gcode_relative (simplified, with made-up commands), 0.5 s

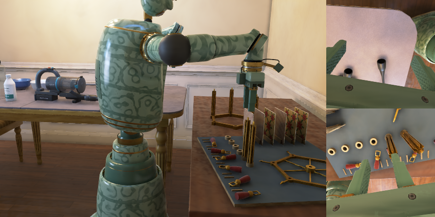R 341 -489 195, 0 0 -100, -17 -98 0, 36. L 341 392 241, 1 -1 -100, -50 -87 0, 110. Base. Camera -174 -1359 435, 23 94 -25, 97 -24 1

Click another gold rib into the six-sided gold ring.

T1 G91 G1 X-11.1 Y-16.6 Z-4.4 A0.2 B0.0 C0.1 S36.4
